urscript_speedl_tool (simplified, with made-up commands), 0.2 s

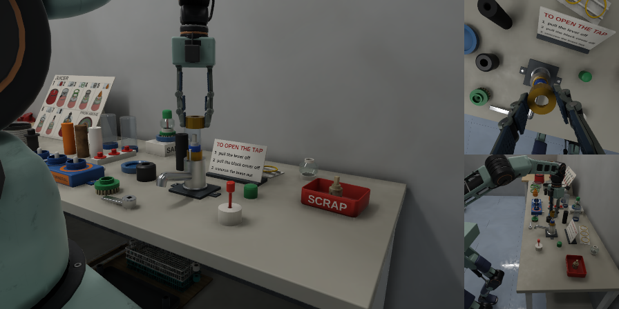R -87 113 793, 0 100 0, 100 0 1, 45. Camera 299, 0 25 97, 100 -1 0

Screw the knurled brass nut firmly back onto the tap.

speedl(in_tool([0.010, -0.005, 0.020, 0.00, 0.00, 0.00]), a=5)
rq_move(193)
